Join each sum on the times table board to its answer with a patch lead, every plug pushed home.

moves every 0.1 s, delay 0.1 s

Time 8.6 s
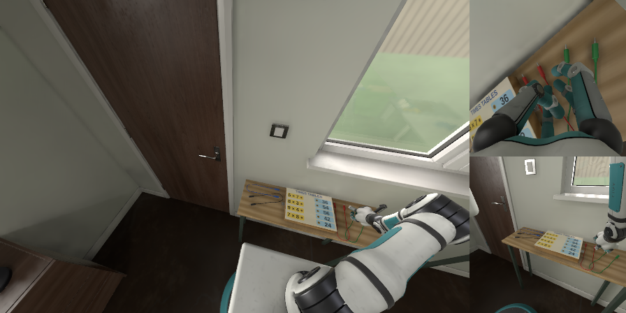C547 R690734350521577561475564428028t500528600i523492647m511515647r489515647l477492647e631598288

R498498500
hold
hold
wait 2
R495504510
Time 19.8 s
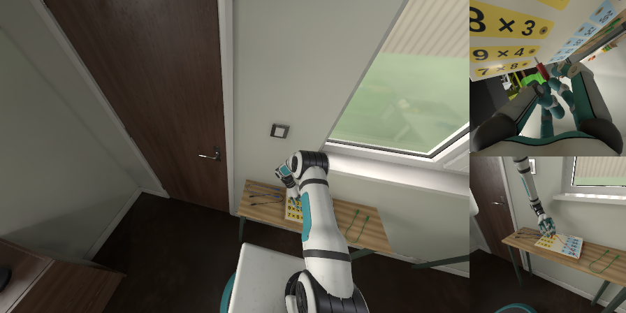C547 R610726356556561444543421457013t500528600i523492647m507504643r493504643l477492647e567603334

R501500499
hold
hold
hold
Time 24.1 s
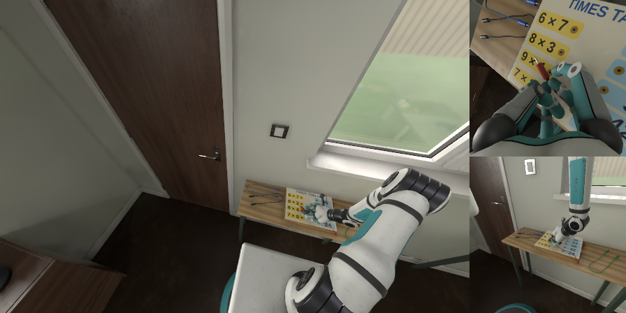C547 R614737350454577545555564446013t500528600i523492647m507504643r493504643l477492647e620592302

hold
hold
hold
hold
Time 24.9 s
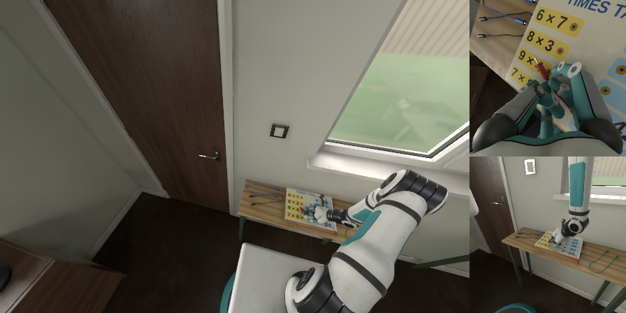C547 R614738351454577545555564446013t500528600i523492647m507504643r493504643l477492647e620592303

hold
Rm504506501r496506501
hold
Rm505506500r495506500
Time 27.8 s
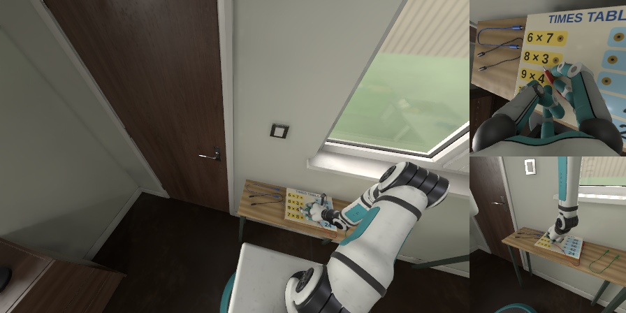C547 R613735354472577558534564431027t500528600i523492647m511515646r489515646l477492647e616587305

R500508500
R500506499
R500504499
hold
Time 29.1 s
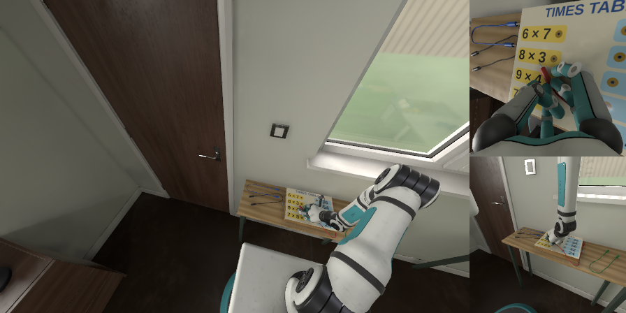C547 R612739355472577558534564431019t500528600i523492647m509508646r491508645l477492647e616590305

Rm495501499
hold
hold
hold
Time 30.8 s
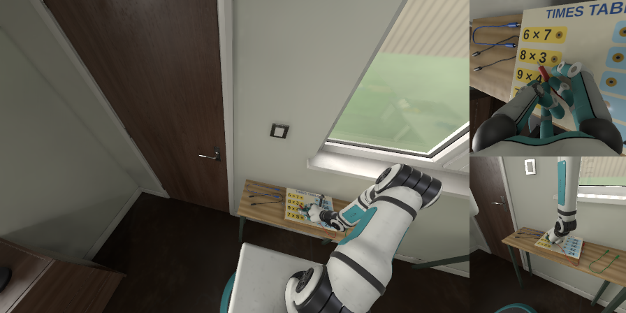C547 R612737355472577558534564431015t500528600i523492647m508504644r492504643l477492647e616588305

R499482499500500499500
R499478500499498497500
R499480500497493493500
R499485500495489490500
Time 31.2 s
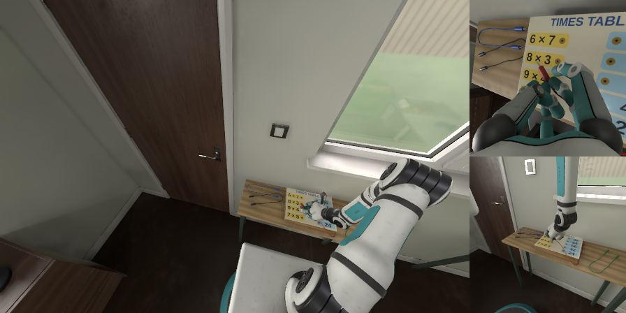C547 R612729355473579555540561432015t500528600i523492647m508504644r492504643l477492647e612580304

R498489500494488489500
R498491500494488489500
R498492500494488488500
R498493499494488488500
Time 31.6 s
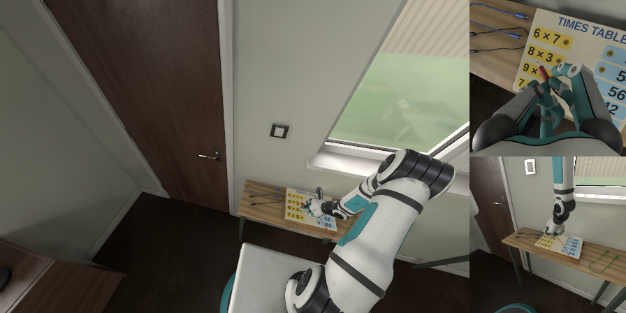C547 R612725354479588543561546436015t500528600i523492647m508504644r492504643l477492647e605573305

R498494500494488488500
R498495500494488488500
R498495500495488487500
R498495499495489487500
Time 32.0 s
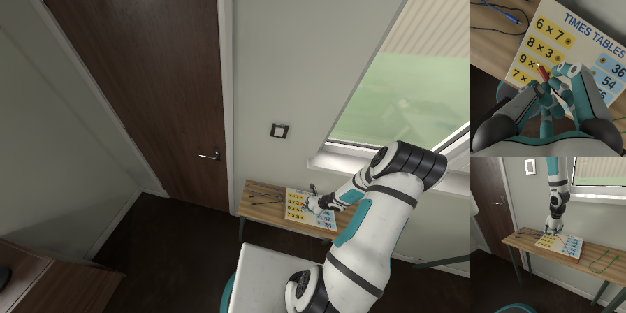C547 R612723354489594533579528446015t500528600i523492647m508504644r492504643l477492647e599568307

R498495499494491486500
R497496499493493485500
R497496499494494484500
R497497499494494484500
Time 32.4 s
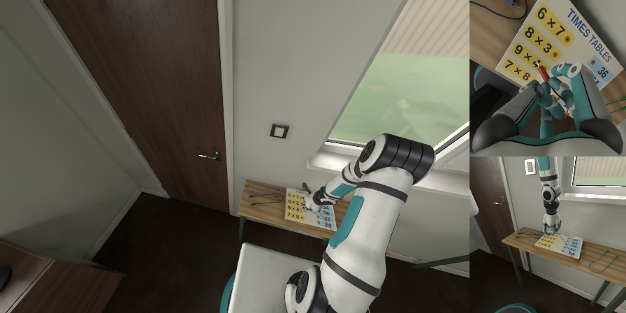C547 R611722354506597523589505454015t500528600i523492647m508504644r492504643l477492647e590565309

R497497499494494484500
R497498499494494483500
R497498499494493483500
R498499499495491484500
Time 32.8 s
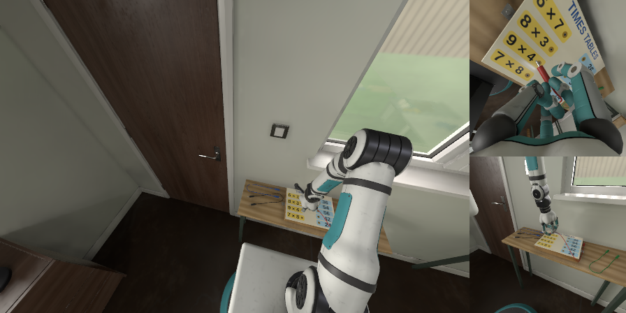C547 R611721354528595516591479464015t500528600i523492647m508504644r492504643l477492647e581565313

R498499498495489486500
R498500498496487487500
R498500498496487487500
R499500498496487487500
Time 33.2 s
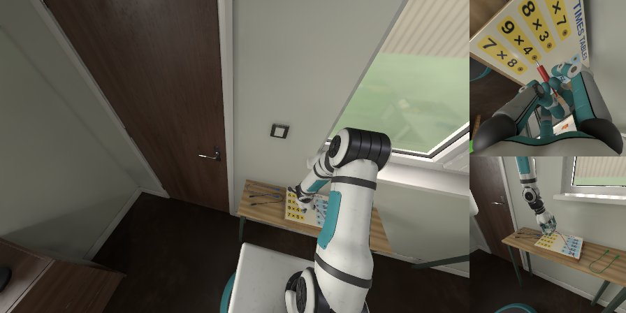C547 R610721354544588517590459482015t500528600i523492647m508504644r492504643l477492647e576567317

R499500499496486487500
R498501498497486487500
R498501498497486487500
R499501498498486487500
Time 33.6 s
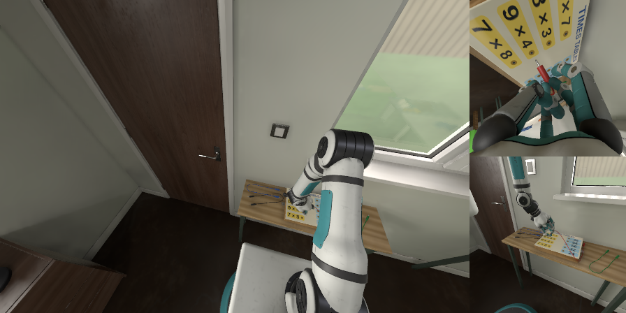C547 R610721354556580523582442503015t500528600i523492647m508505644r492504643l477492647e571571321

R499502498498486487500
R499503498499486488500
R499504497499486488500
R499505497500485488500
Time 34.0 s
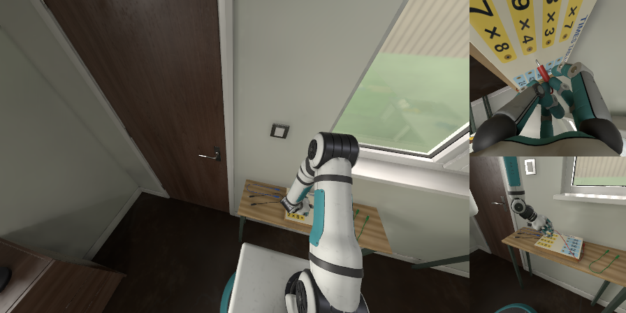C547 R610722354564569533567429520015t500528600i523492647m508505644r492504643l477492647e569577325

R500506498501486489500
R500507498501488491500
R500509498500492495500
R500511498500496498500
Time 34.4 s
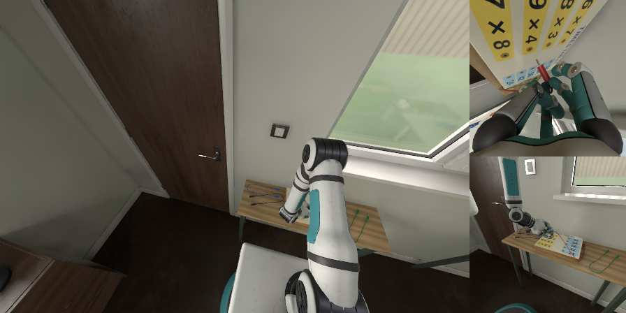C547 R609725354565561545553421531015t500528600i523492647m508505644r492504643l477492647e569585329

R500507499
hold
hold
hold
hold
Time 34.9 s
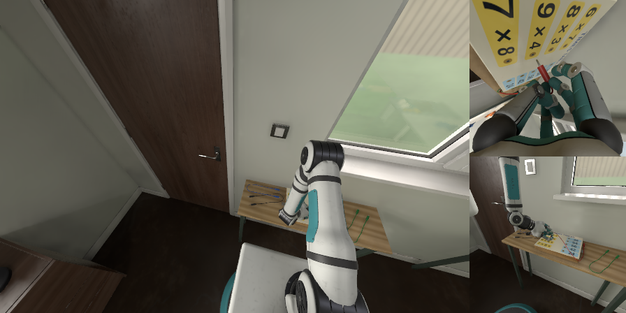C547 R609727354565561546552421531015t500528600i523492647m508505644r492504643l477492647e569587330

R501500498
R502500498
hold
hold
hold
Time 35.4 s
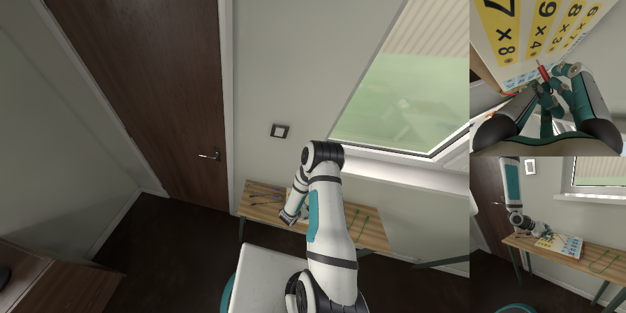C547 R610727353565561546552421531015t500528600i523492647m508505644r492504643l477492647e570588330

R501503499501500494500
R501506499502500489500
R500508499502500486500
R500507499502500487500
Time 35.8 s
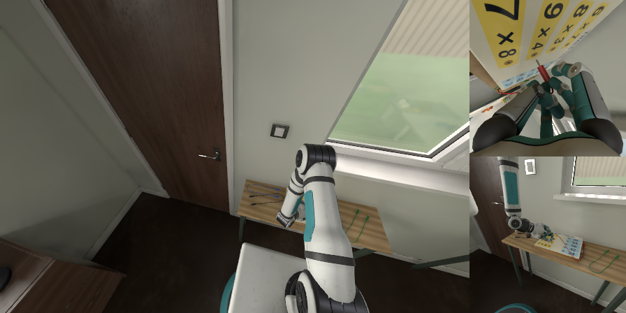C547 R610729353573551547541414530015t500528600i523492647m508505644r492504643l477492647e566596333

R500505499502500492500
R501502499501500497500
hold
R501500499
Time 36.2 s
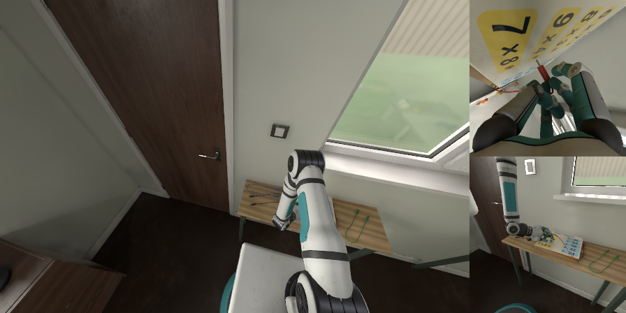C547 R610731353576545547535411529015t500528600i523492647m508505644r492504643l477492647e563602334

hold
hold
R499500499
R499501499
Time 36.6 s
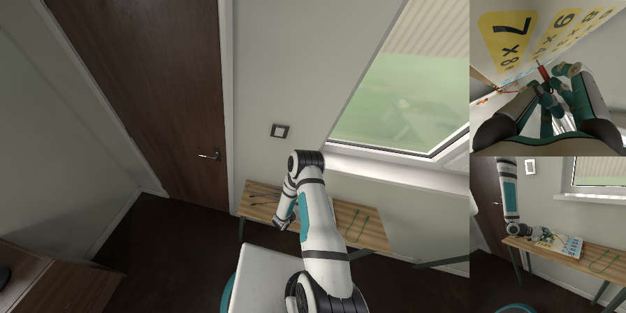C547 R610731354576545547535411529015t500528600i523492647m508505644r492504643l477492647e563602334

R499503499
R500503500
R500502500
R501502499
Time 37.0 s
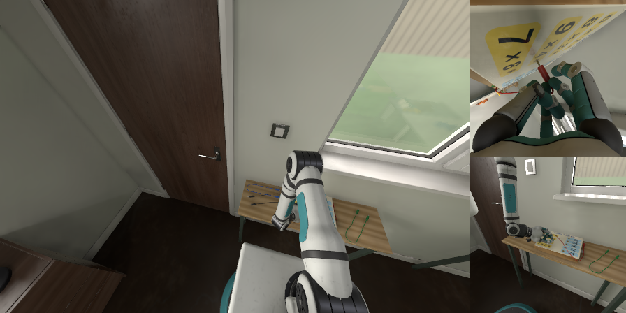C547 R610732354576545547535411528015t500528600i523492647m508505644r492504643l477492647e563603335

R501502498
hold
hold
hold
R499503498
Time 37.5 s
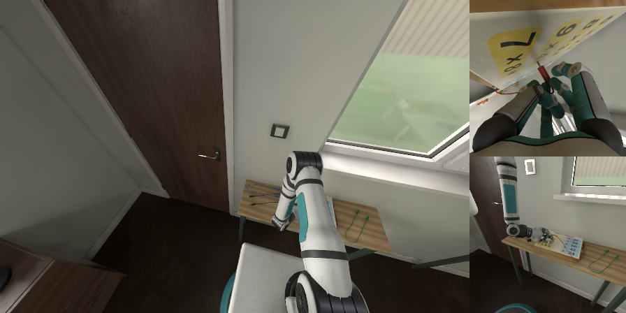C547 R610733354576544547535411528015t500528600i523492647m508506645r492505644l477492647e563604335

R498505497
R498507496
R498507497
R499507497
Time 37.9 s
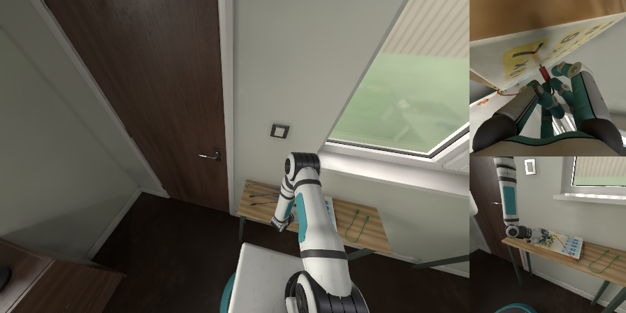C547 R609735353576544547534410528018t500528600i523492647m508509646r492507645l477492647e562606335

R499508497
R500508497m493493495r508494495
R500508497m493491494r508492494
R500508497m493489493r508490493
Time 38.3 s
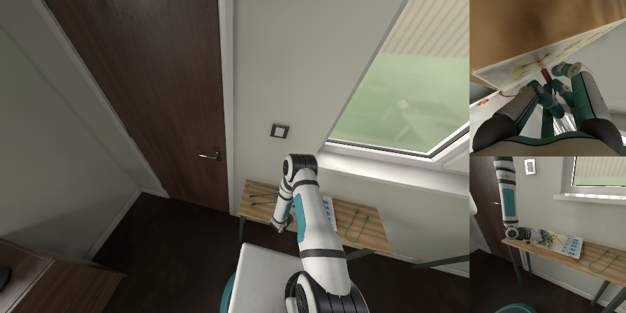C547 R608737353576544548534410528021t500528600i523492647m508512647r492511646l477492647e561609336

R500507498
R500507497
R500507497m493491494r508492494
hold
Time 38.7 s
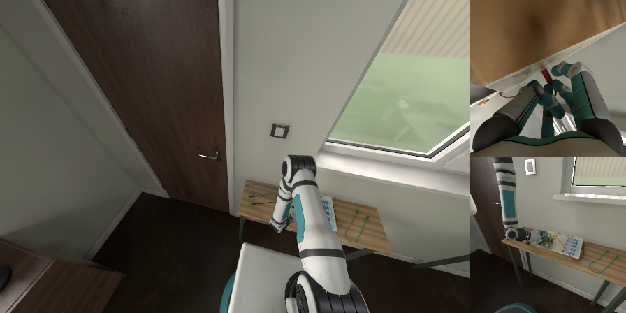C547 R608738353577543548534410527024t500528600i523492647m508514647r492513647l477492647e561610336

hold
R502501498
R503497499
R504494500
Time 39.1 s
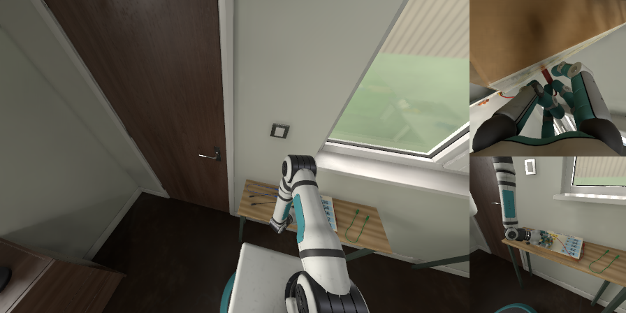C547 R608737353576544548534410528022t500528600i523492647m508512647r492511646l477492647e561609336

R504492500m493493495r508494495
R503494500m493497497r507498497
Rm494501499r506502499
R500498499m493502499r506502499
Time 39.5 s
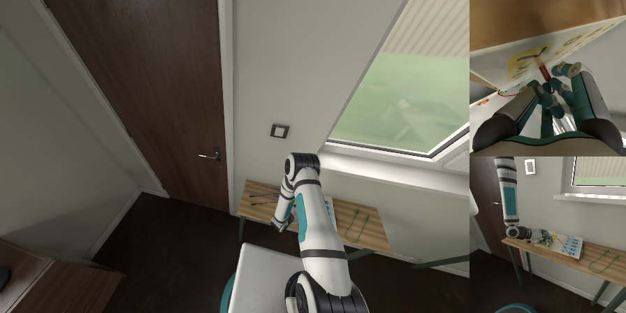C547 R609735353576545547535411529016t500528600i523492647m508507645r492507644l477492647e562606335

hold
Rm504506500r496506500
Rm505505500
Rm506505500r495505500
Rm505506501r495506500
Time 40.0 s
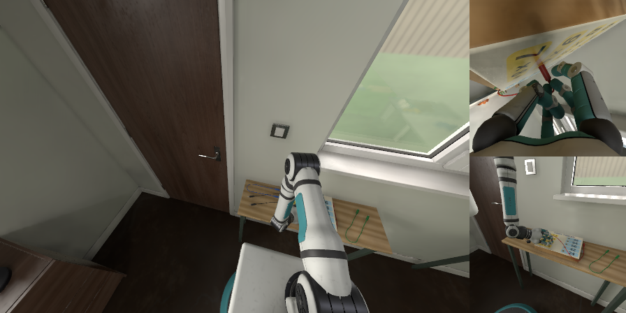C547 R609735353576545547535411529023t500528600i523492647m510511645r490512644l477492647e562606335

Rm501503501r498503501
Rm499502501r501502502
Rm498500501r502500502
Rr502499501
hold
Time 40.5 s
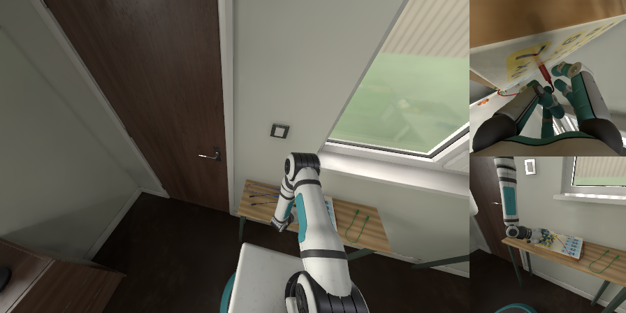C547 R609735353576545547535411529028t500528600i523492647m511515647r489515646l477492647e562606335

hold
R498496497m499500500
R494492495
R491485493
R491479492
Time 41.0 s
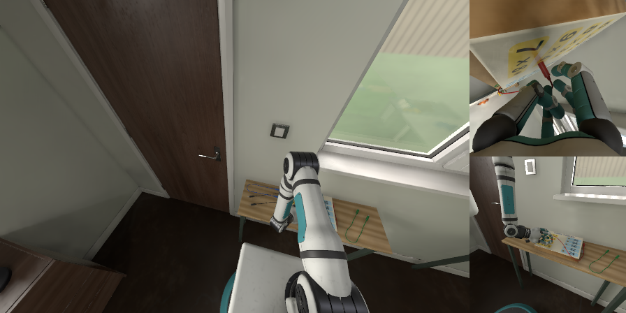C547 R606732351576545547535411529027t500528600i523492647m511515647r489515646l477492647e559603335

R496472492501502502500
R504468493503506504500
R514471495508515510500
R520477496512522516500
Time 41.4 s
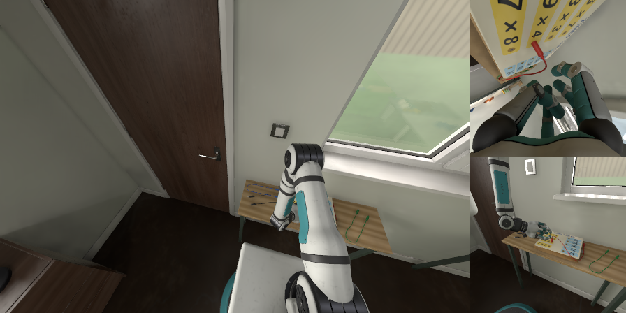C547 R608720349577548542544412519027t500528600i523492647m511515647r489515646l477492647e560588331

R524483497514526518500
R525487498514526518500
R525490499515526517500
R525491498516526516500
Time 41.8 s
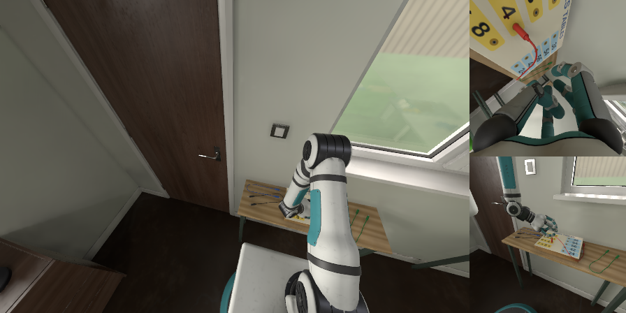C547 R617714348575561524566427480027t500528600i523492647m511515647r489515646l477492647e569574324

R525493498516527516500
R525495499516527517500
R525496499516526516500
R526497498516526515500
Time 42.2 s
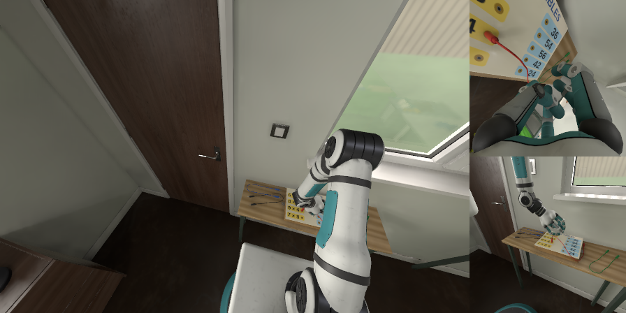C547 R628713347566574512564453439027t500528600i523492647m511515647r489515646l477492647e579567316

R526498498517526515500
R526499498517526515500
R525500498517526515500
R526501499517526515500
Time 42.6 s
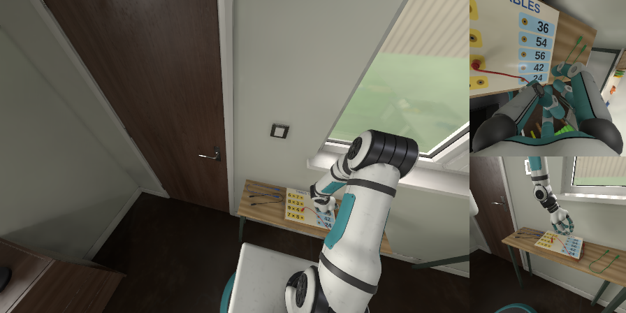C547 R638713347552585509540485410027t500528600i523492647m511515647r489515646l477492647e589564310

R527503498518525516500
R529505498518524517500
R535510497519520519500
R541516496520516522500
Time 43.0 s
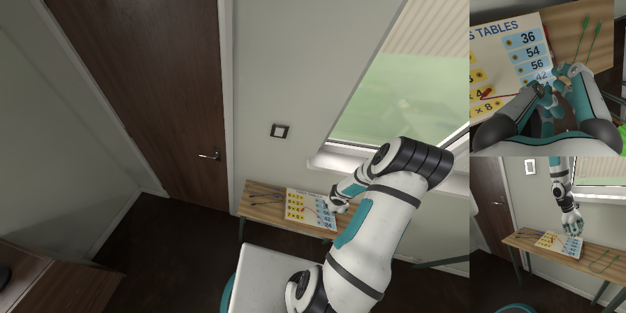C547 R651716347534592518506517402027t500528600i523492647m511515647r489515646l477492647e602566302

R544527495522514523500
R545537497522514521500
R534536499516510515500
R516529498507504507500
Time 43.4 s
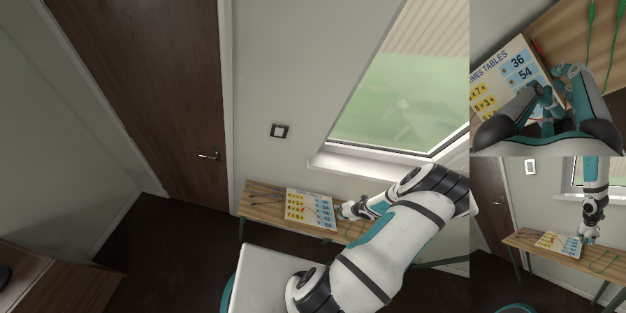C547 R667730346512591540478541412027t500528600i523492647m511515647r489515646l477492647e621582295

R503518499
R499508500
hold
R500500499
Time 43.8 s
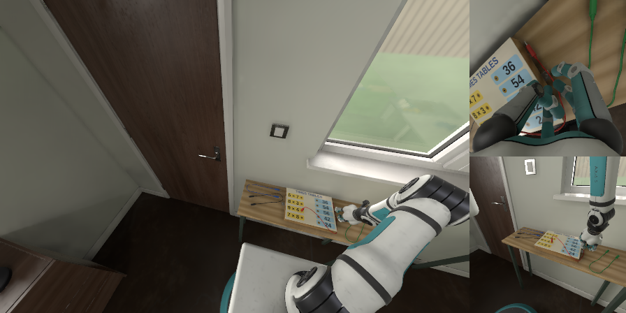C547 R668735346511590541477543413027t500528600i523492647m511515647r489515646l477492647e624587295

hold
hold
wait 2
R498499499
R497499500
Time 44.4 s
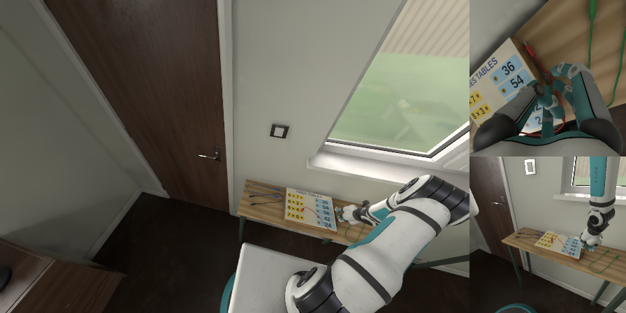C547 R668735346511591541477543412027t500528600i523492647m511515647r489515646l477492647e624587295

hold
hold
hold
hold
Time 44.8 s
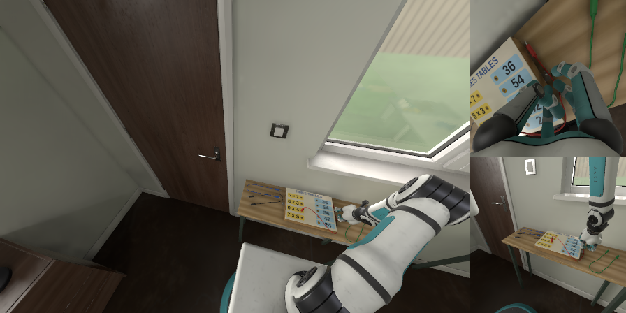C547 R668735347511591541477542412027t500528600i523492647m511515647r489515646l477492647e623587295

R503496500500499500500
R508493501499497500500
R513493502497495500500
R516495503496493500500
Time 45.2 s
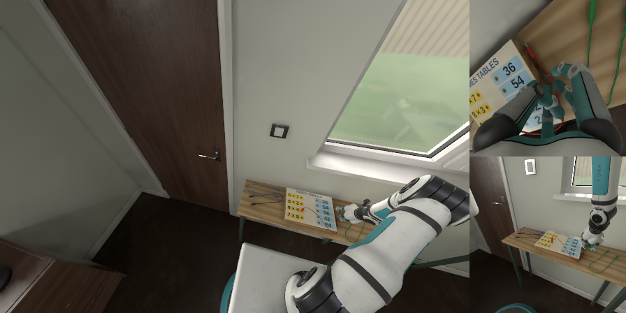C547 R671734347509591540481541411027t500528600i523492647m511515647r489515646l477492647e624587294

R517497503494492499500
R517498503492492498500
R517498504490492496500
R517498504489492495500
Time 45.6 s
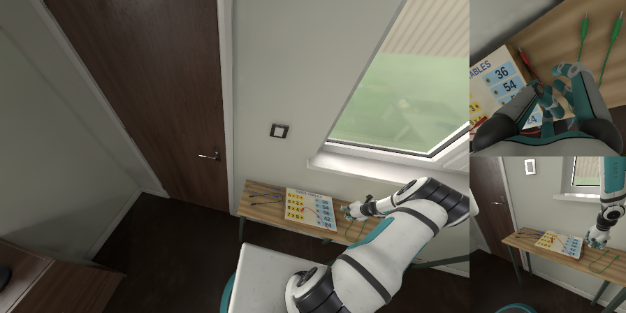C547 R679733349507595530493531405027t500528600i523492647m511515647r489515646l477492647e624591296

R517499503488493493500
R515499503488494492500
R511500503491496494500
R508501501494497496500
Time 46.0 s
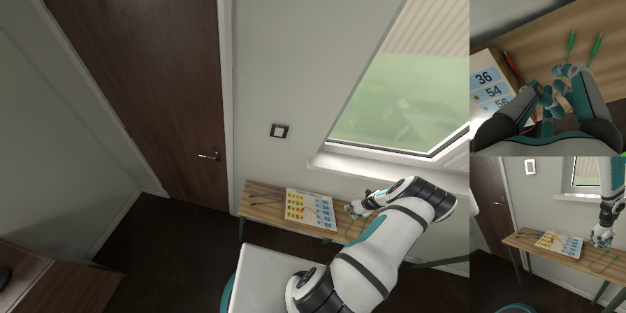C547 R686733350514598516503515401027t500528600i523492647m511515647r489515646l477492647e623595299

R504500500497499497500
hold
hold
hold
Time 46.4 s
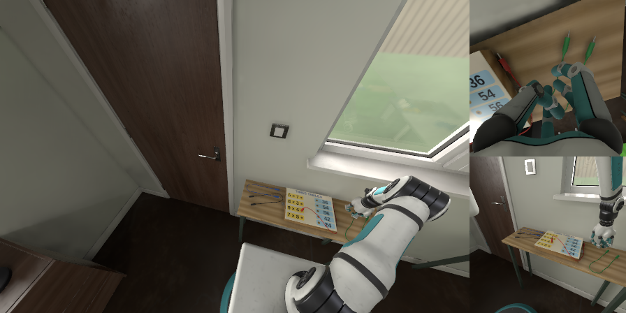C547 R687734350516598513504513401027t500528600i523492647m511515647r489515646l477492647e623596300

Rl493498499
Rl485495504
Rl484495504
Rl484495503
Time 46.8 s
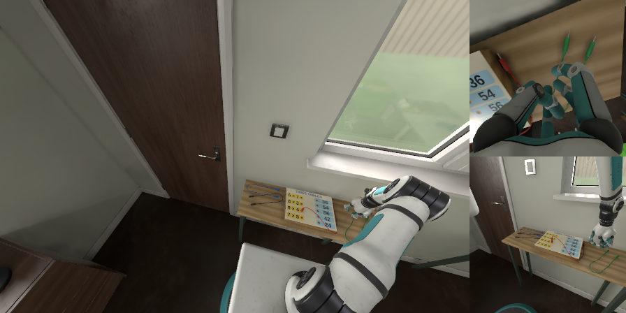C547 R687734350516598513504513401027t500528600i523492647m511515647r489515646l465489650e623596300

Rl484495502
Rl484495501
Rl484495500
Rl484495499
